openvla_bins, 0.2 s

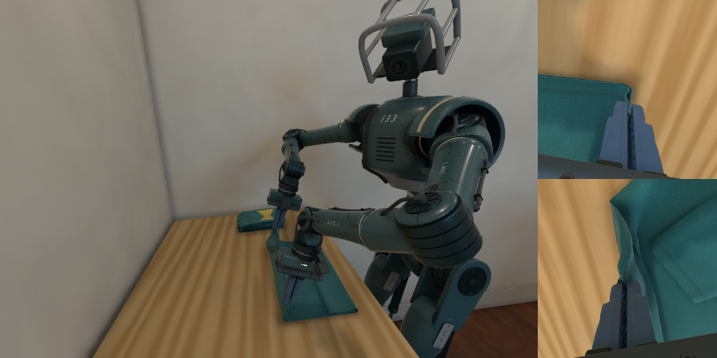R 28 162 988, -27 94 20, 96 24 15, 3. L 49 295 696, -28 95 17, -96 -25 -15, 3. Base. Camera 510, -7 -97 -23

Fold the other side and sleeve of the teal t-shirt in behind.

145 128 130 127 126 136 0 134 128 129 127 126 135 11 128 128 128
